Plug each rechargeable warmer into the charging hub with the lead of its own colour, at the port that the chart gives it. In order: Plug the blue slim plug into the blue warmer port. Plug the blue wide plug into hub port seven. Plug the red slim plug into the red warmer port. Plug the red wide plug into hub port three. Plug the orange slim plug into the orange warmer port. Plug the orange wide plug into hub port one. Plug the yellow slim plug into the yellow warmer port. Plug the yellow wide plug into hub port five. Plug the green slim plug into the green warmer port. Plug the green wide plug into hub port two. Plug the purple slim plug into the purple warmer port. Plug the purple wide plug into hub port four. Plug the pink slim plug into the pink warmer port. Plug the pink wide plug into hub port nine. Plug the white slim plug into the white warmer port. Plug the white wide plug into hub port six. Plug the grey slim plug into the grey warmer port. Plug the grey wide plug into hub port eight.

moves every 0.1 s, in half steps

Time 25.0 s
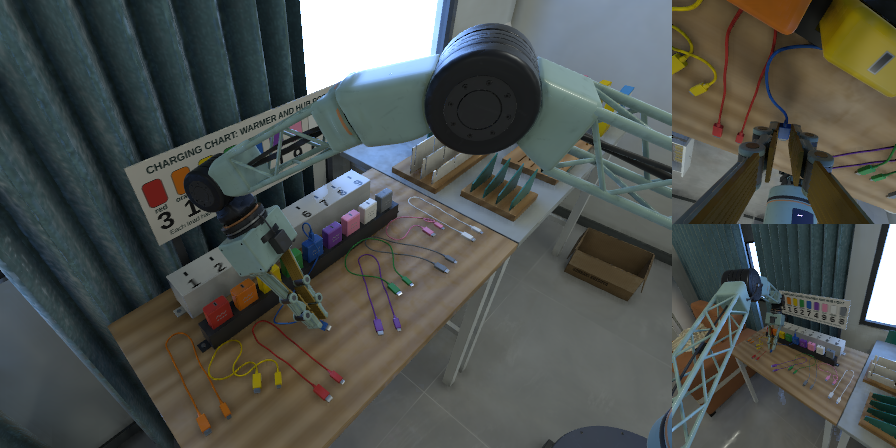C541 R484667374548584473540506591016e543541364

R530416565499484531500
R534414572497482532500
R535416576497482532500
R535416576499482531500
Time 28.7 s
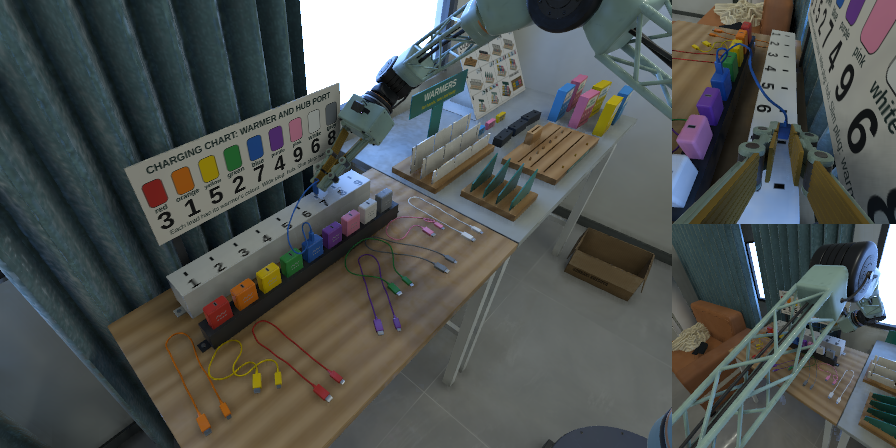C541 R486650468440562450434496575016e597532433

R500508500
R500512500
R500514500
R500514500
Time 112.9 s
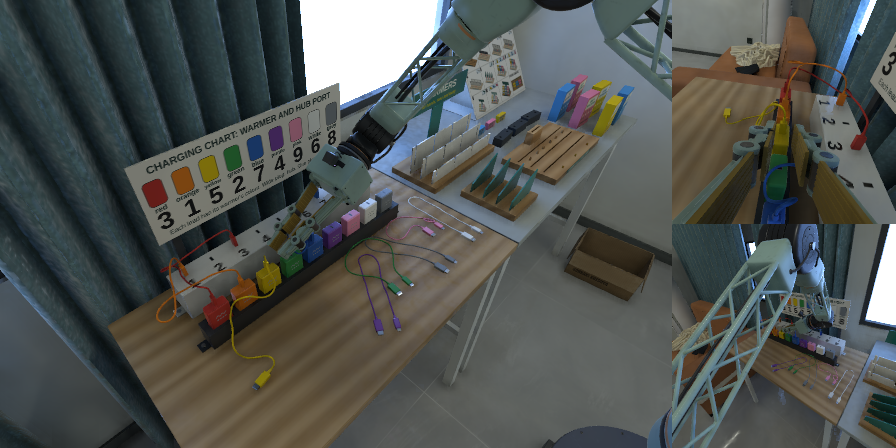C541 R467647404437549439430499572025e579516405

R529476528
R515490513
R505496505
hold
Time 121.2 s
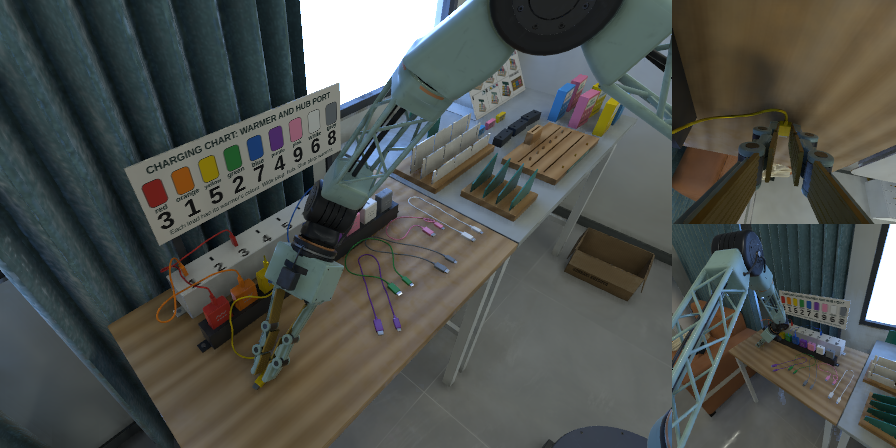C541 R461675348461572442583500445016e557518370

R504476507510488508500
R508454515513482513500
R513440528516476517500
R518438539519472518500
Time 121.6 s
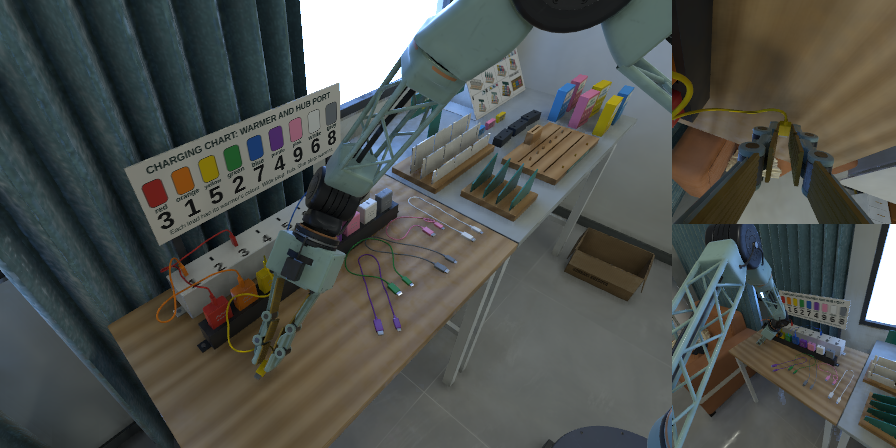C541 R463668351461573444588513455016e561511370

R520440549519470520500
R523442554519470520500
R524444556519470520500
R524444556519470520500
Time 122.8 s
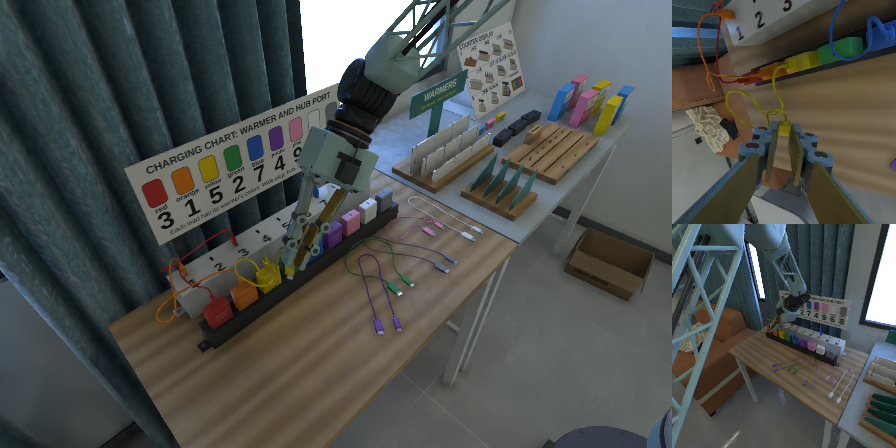C541 R478632384459577452577558526016e586487379

R517452553519470520500
R515458554519472520500
R510470551519472520500
R504476550520472522500
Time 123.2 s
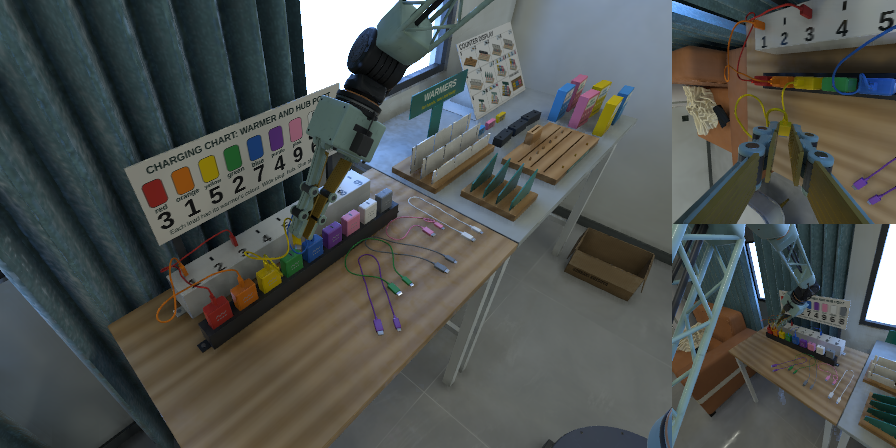C541 R481624395457577453560563550016e592484382

R502480551520472522500
R502482549520472522500
R502482551520472522500
R500482549519472520500
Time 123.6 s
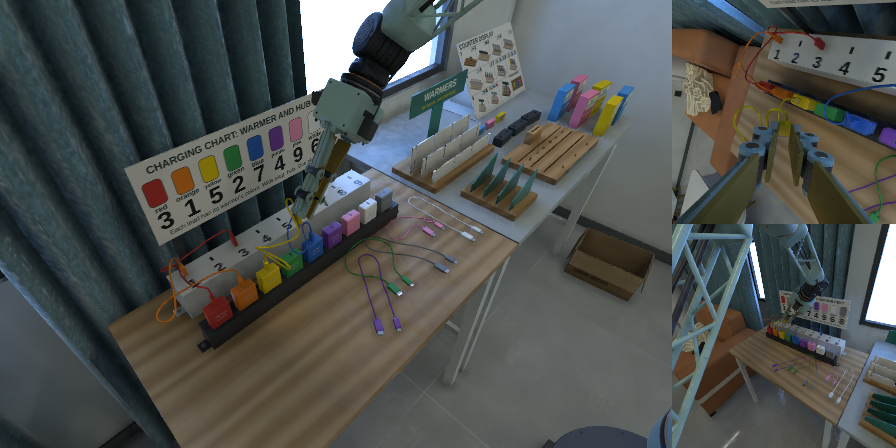C541 R481620405455577455537562569016e595484386

R500482549519472520500
R500484549520472522500
R502484549520472522500
R502484549520474522500
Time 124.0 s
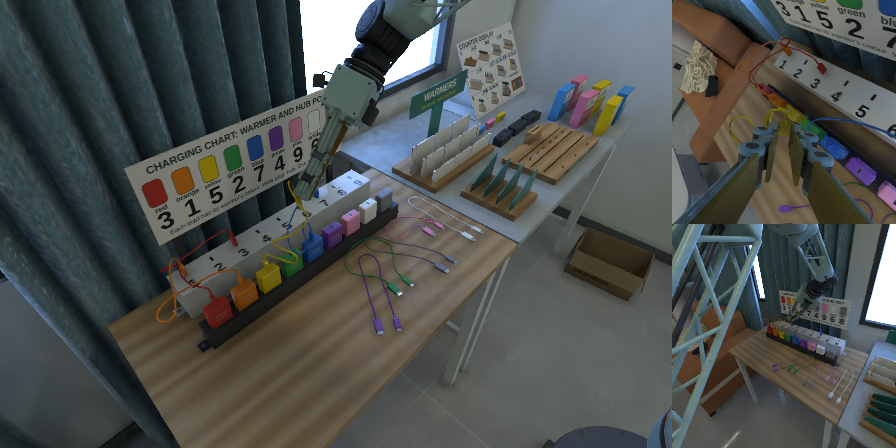C541 R481616414453576456516557581016e597486390

R500484549520474522500
R497488548520472522500
R490496546520472522500
R484506543520472522500
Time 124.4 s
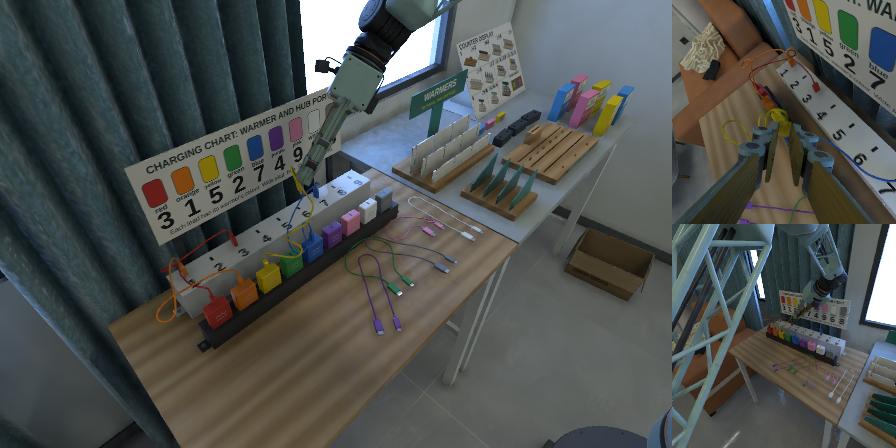C541 R481613425450575456487543589016e598488395

R476516537518472524500
R471526534518474524500
R469528532520474524500
R469528534520474524500
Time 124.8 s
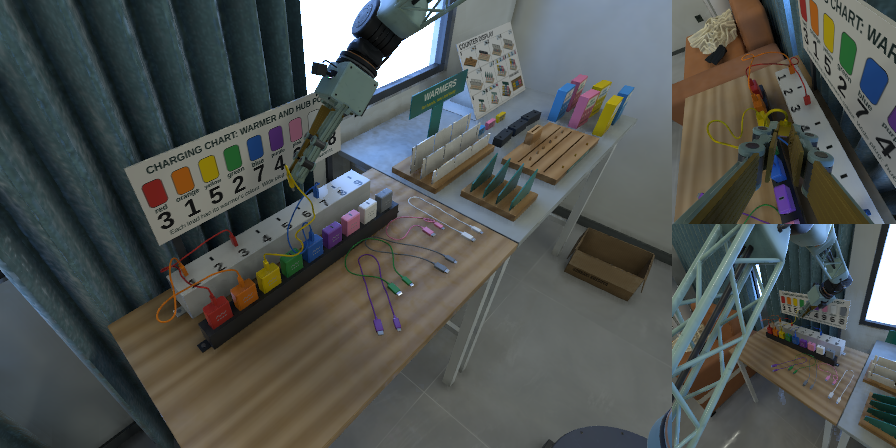C541 R475618433448573455463528589016e594497401

R469528534520474524500
R469532534520474522500
R469540532518476522500
R469552532517478521500
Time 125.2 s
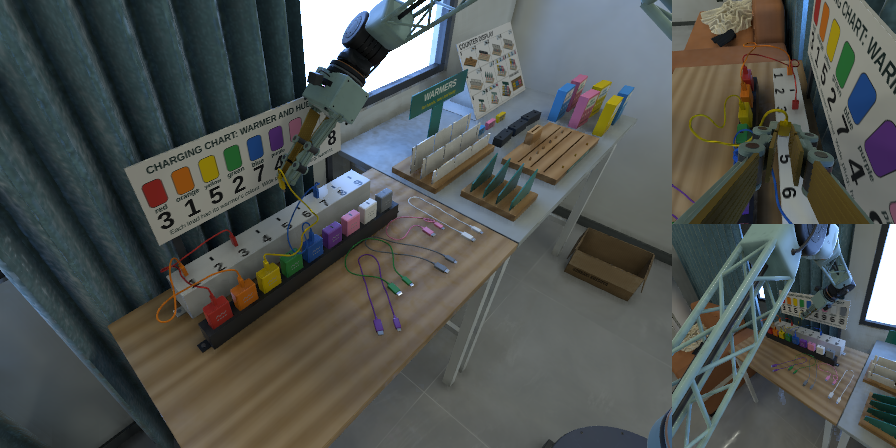C541 R469624439447571454442509581016e589507407

R472572529512484518500
R477584524509488512500
R483586516506494509500
R488576511506498507500
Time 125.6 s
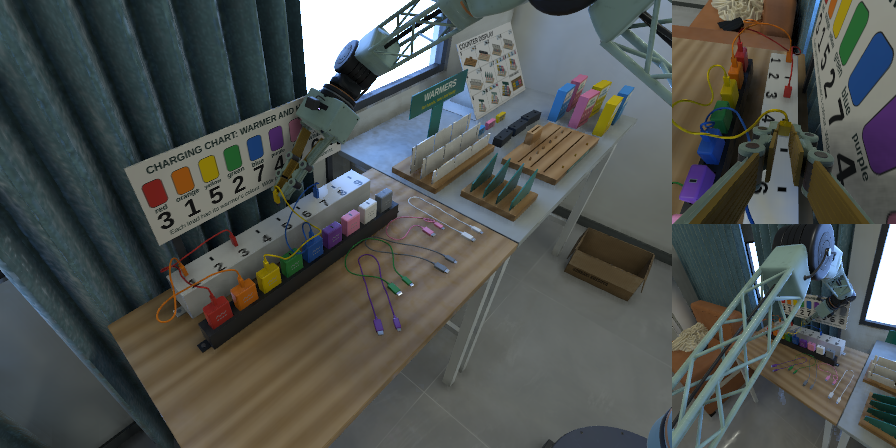C541 R464640445446569453433498574016e583522414

R493556506
R499540502
R500522500
R502512500
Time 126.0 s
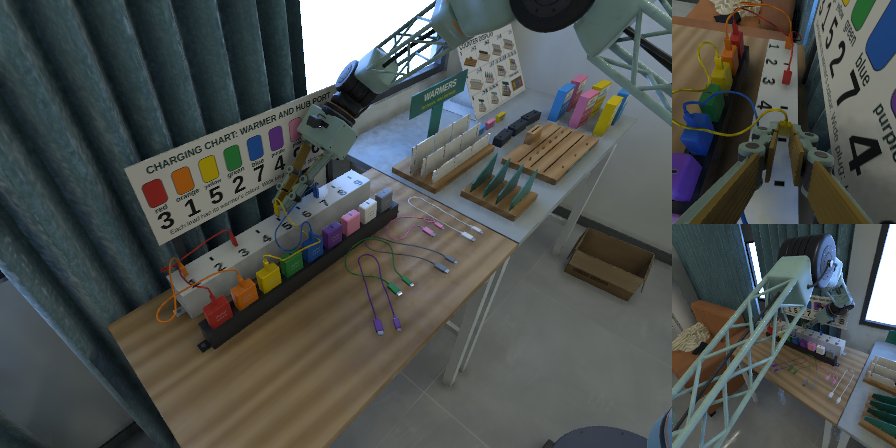C541 R463649445444569454434496575016e582526416

hold
hold
hold
R498504500
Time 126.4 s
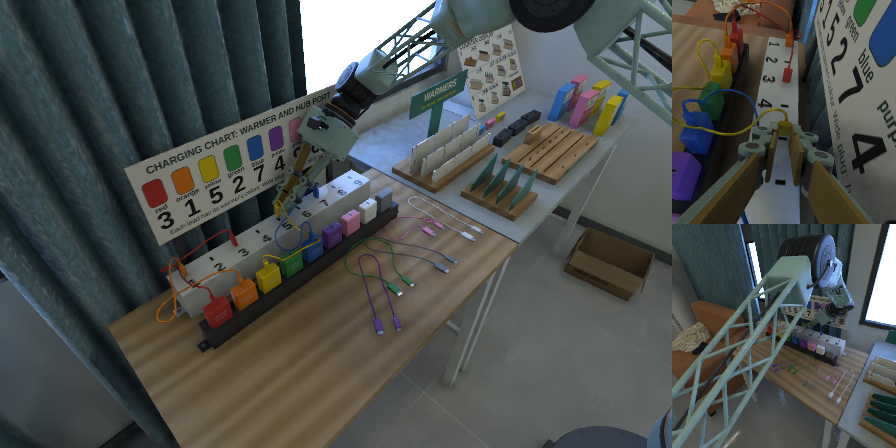C541 R463650445444569454434496575016e582526416

R498508500
R500514500
R502516500
R500514502
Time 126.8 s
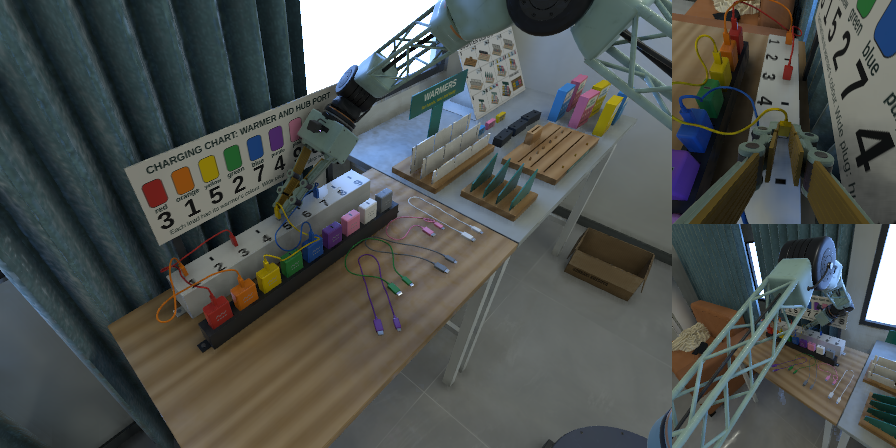C541 R463652445444569454434496575016e581528416

R500514502
R500514500
hold
hold
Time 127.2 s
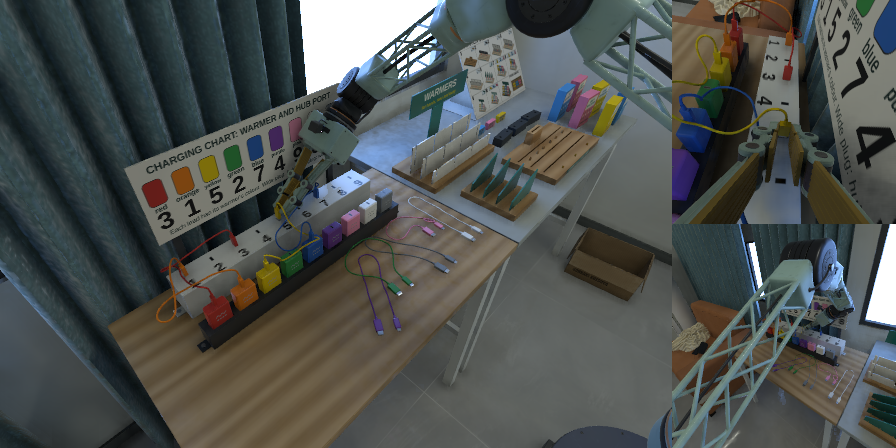C541 R463652445443568454434495575016e581529417

R500516500
R500520500
R500524500
R500526498
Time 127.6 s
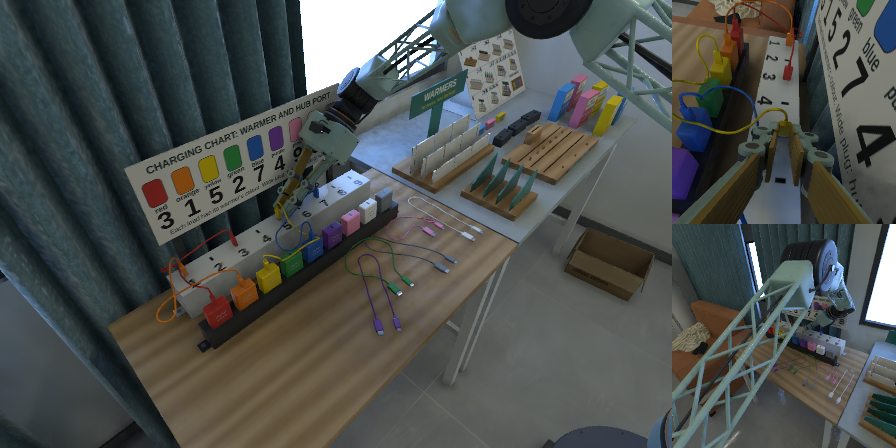C541 R463652446443568453433495574016e581529417

R500526498
hold
R498526499
hold
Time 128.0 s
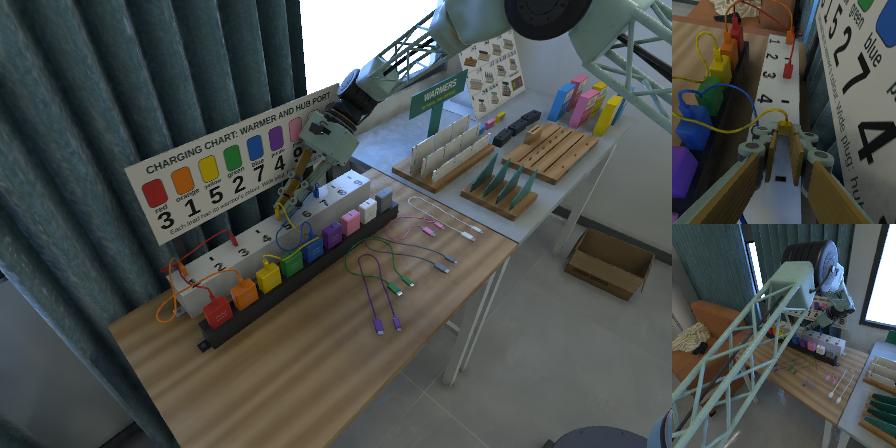C541 R463653446443568453433495574016e581530418

hold
R500516498
R500518498
R500520498
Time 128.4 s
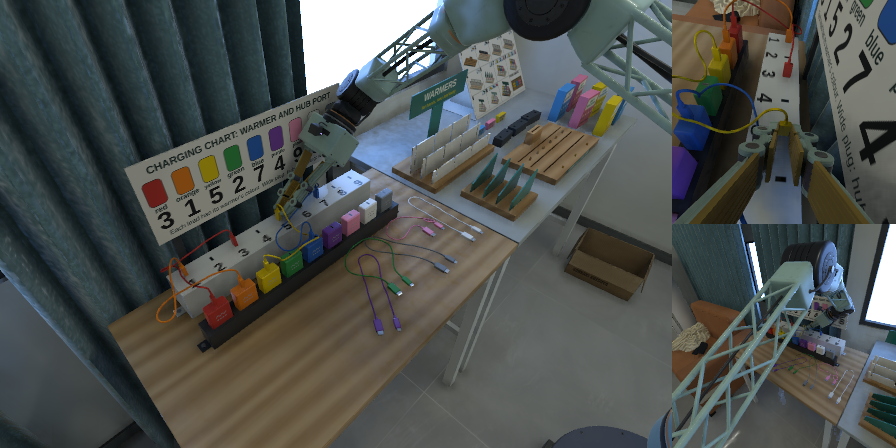C541 R463654446443568453434496575016e581530417

hold
hold
R500514498
R500510498
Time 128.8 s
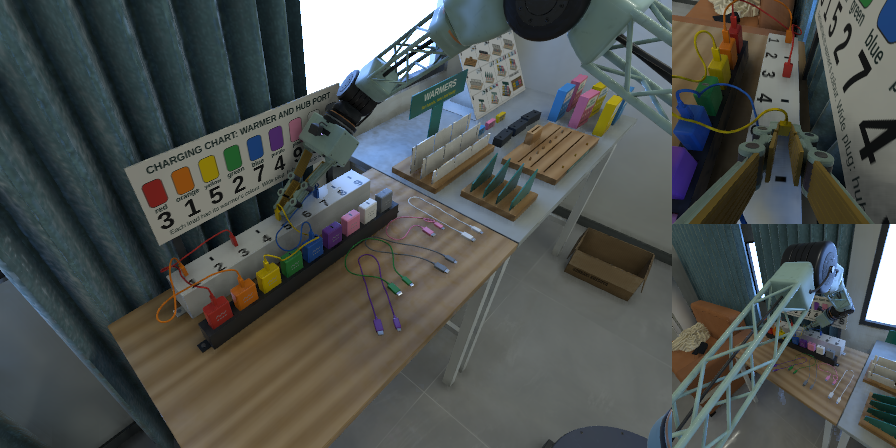C541 R463654446443568453434496575016e581530418

R500506498
R500502500501500498513
R500500500
hold
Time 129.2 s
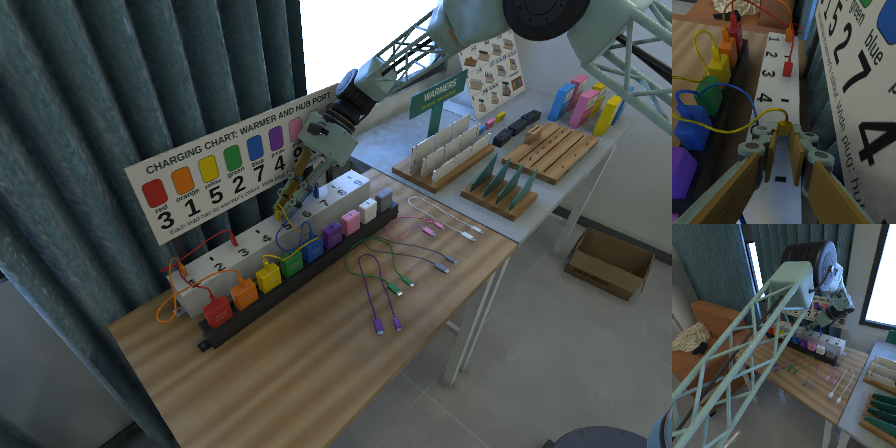C541 R463654446444569454434496575021e581530417

hold
hold
hold
hold
R505494503
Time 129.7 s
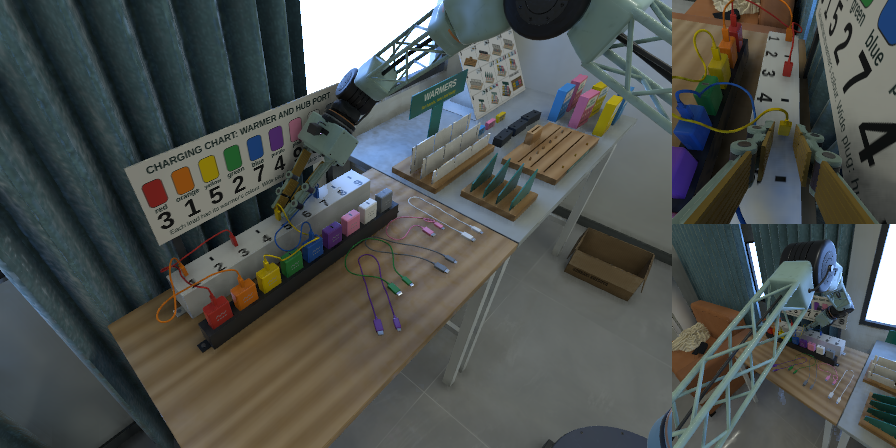C541 R463654446444569454434496575029e581529417

R513484509
R528468522
R536456530
R534458529
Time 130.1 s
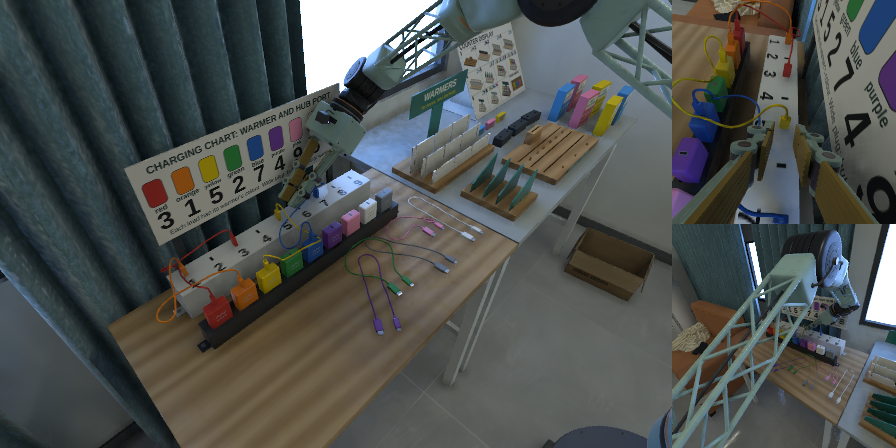C541 R469647450444569455434496575029e585525418

R526466521
R513486509
hold
hold
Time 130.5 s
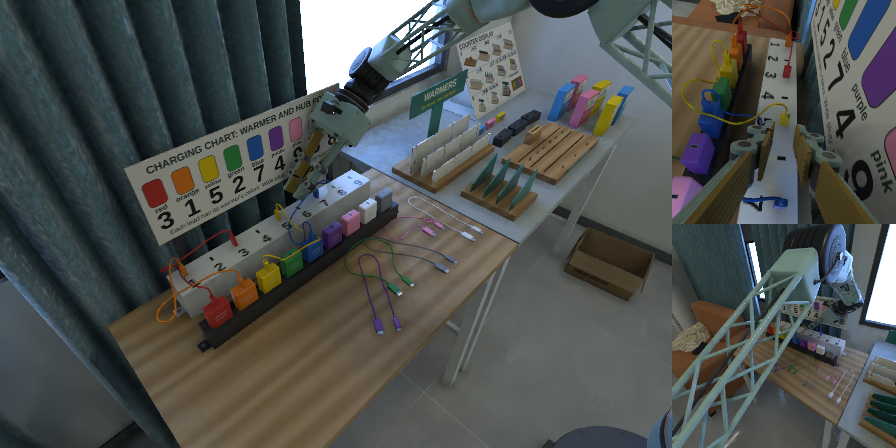C541 R471644452444569454434496575029e588522419

R500500500
hold
hold
R505490497501500498500
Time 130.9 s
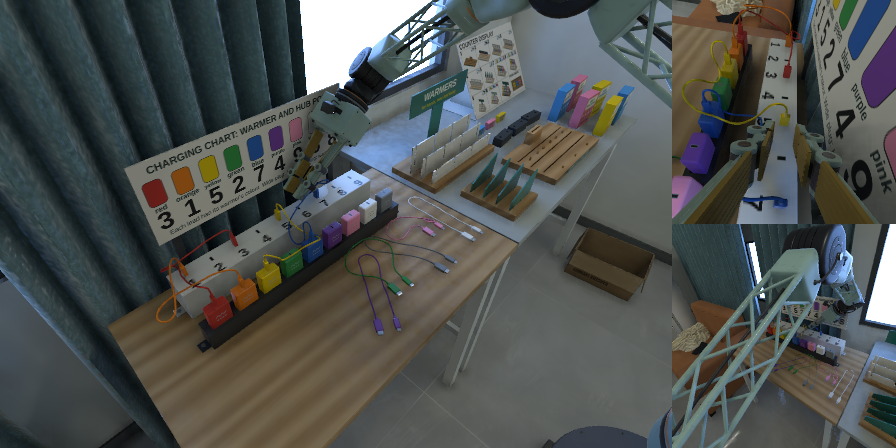C541 R471644452444569454434496575029e588522419

R515476492501502496500
R527452485500506492500
R538438480499510486500
R547434474497514480500
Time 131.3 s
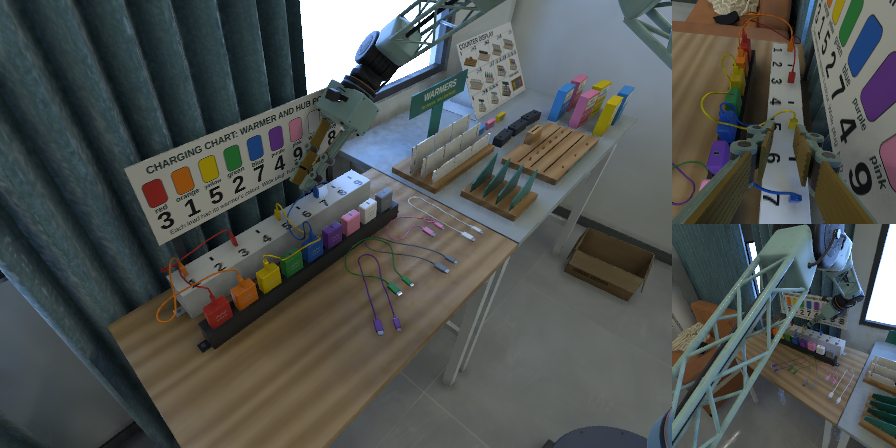C541 R477634449446572457438500578029e591512415

R550440469498516474500
R545456466497520470500
R543468465496522466500
R541478467495522464500
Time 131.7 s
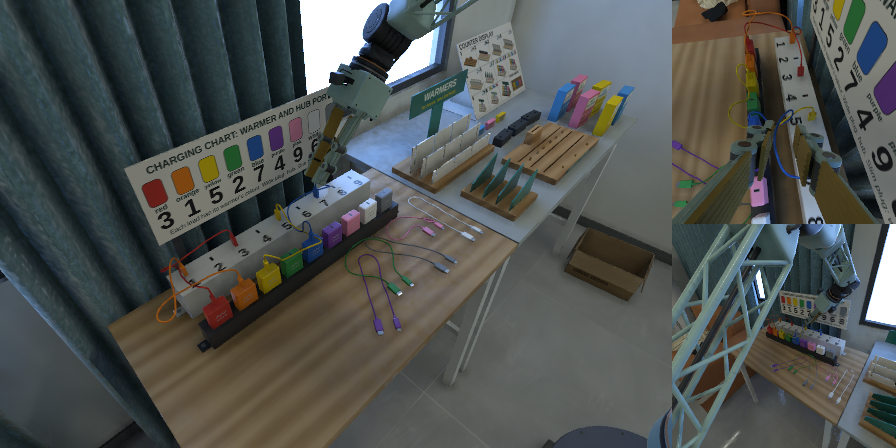C541 R487625443454581463453513587029e597496404

R543480467495522462500
R541480465495522464500
R541482465495522464500
R541484467495524464500
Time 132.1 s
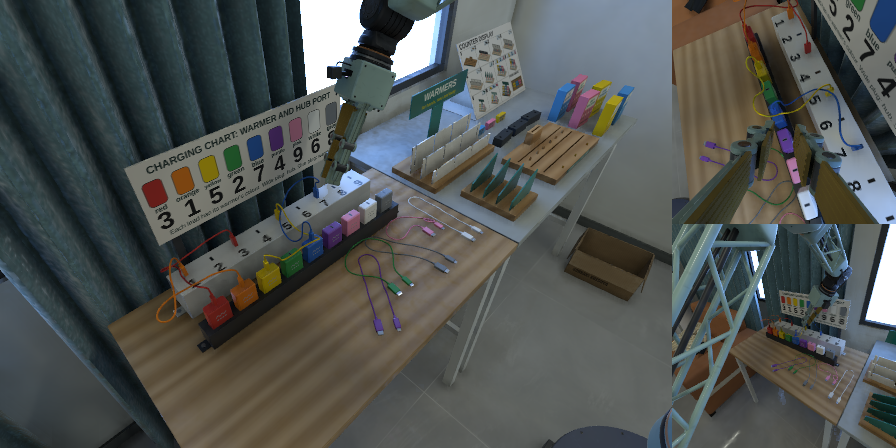C541 R496621436468589467473524593029e599488396

R540490470495524462500
R538500470495522462500
R537510475495522462517
R536522479495524464500
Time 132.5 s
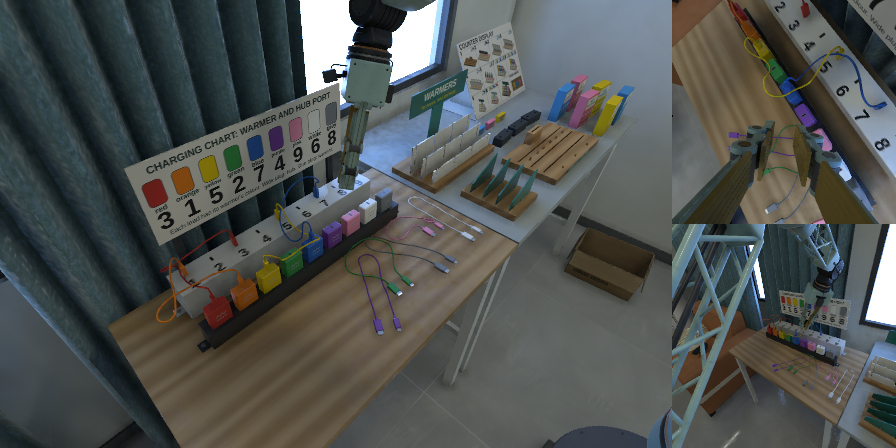C541 R503621430484594469496531595029e597486391

R535530481495524464500
R535534481495524464500
R535534481495524462500
R535532481495524464500
